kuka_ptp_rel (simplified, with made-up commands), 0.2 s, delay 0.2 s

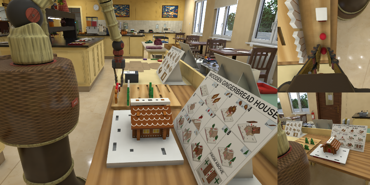R joints -63 44 23 91 0 22 143, 292 514 40, 0 0 -100, -99 -17 0, 20. Torso joints 348. Base. Camera 594 -718 445, -12 93 -35, 99 13 1

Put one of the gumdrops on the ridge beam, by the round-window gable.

PTP_REL {A1 0.08, A2 -1.88, A3 -0.30, A4 1.04, A5 0.00, A6 1.12, A7 -0.08}
GRIP(11.9)
